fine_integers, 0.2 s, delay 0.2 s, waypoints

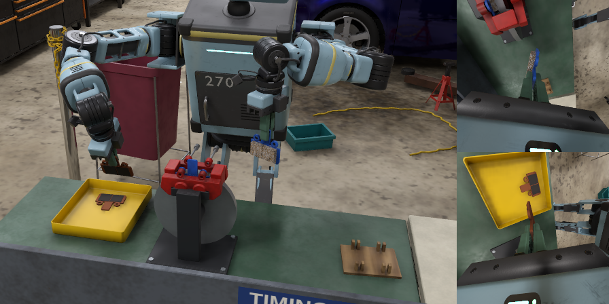R 504 -267 226, -44 0 -90, -90 0 44, 5. L 508 151 352, -1 0 -100, -87 49 1, 5. Base. Camera 1724 270 932, -87 -15 -46, -19 98 2
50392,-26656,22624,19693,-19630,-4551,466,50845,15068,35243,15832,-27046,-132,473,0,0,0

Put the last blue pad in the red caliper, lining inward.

49921,-30447,14547,18973,-18793,-5527,0,51212,6370,38245,19475,-24505,-78,0,-16,20,1
